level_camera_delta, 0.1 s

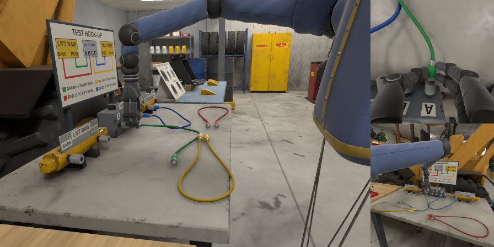R -222 293 1071, 1 100 -1, -14 0 -99, 13, tips 0 -19 175, 15 17 177, -15 16 177. Base. Camera 354, -1 27 96, 100 2 0

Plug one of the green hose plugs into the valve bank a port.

R493500501500500500487t500533482i500474487m500474487 B500500500
